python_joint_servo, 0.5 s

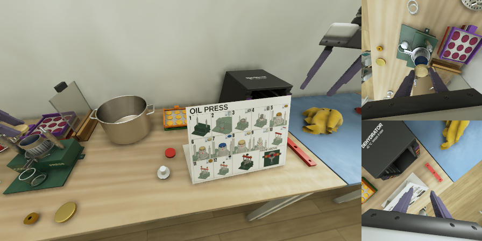R joints 120 47 -100 52 -82 112 -133, 524 -452 317, 0 0 -100, -68 -74 0, 58. L joints 114 79 -100 64 -73 97 -67, 448 569 208, 20 -28 -94, 82 58 0, 49. Torso joints 404. Base. Head 0 41. Camera 154 0 501, 75 0 -66, 0 -100 0
right.servo_j([2.096, 0.821, -1.739, 0.901, -1.424, 1.960, -2.318])
right.gripper.move(0.058)
left.servo_j([1.988, 1.378, -1.738, 1.109, -1.278, 1.698, -1.170])
left.gripper.move(0.049)
torso.move(0.404)
base.move(0.000, 0.000, 0.000)
head.move(0.001, 0.722)

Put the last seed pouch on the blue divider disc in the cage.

left.servo_j([1.948, 1.371, -1.745, 1.078, -1.257, 1.686, -1.273])
left.gripper.move(0.047)
